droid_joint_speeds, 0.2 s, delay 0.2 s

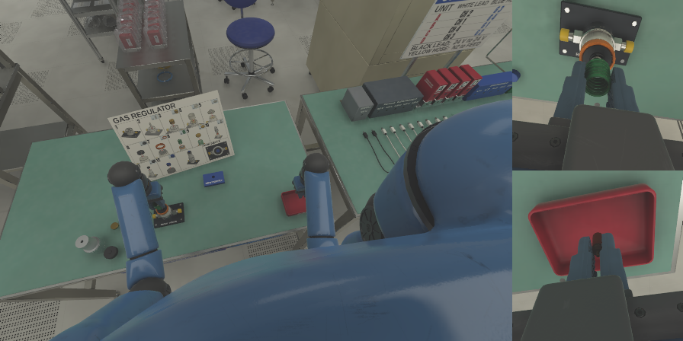R joints 24 -11 111 0 -100 -14, 342 -329 71, 0 0 -100, -17 -99 0, 11. L joints -3 9 100 0 -109 -7, 487 193 132, 0 0 -100, -17 -99 0, 26. Torso joints 794. Base. Camera 91 -25 882, 45 -19 -87, -39 -92 0

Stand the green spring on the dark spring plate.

[0.00, 0.00, 0.00, 0.00, 0.00, 0.00, 1.00, 0.01, -0.04, -0.12, 0.00, 0.15, -0.01, 1.00, 0.000, 0.000, 0.000, 0.00]
